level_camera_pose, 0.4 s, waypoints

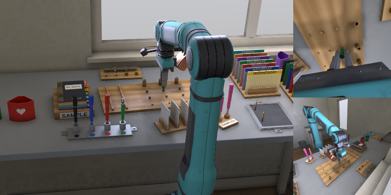R 102 990 1741, 0 100 0, -22 0 98, 14. Camera 1047, 2 52 85, 100 -3 0
R525747685500600500478500598014

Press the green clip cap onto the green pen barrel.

R510723658500600500481500598000
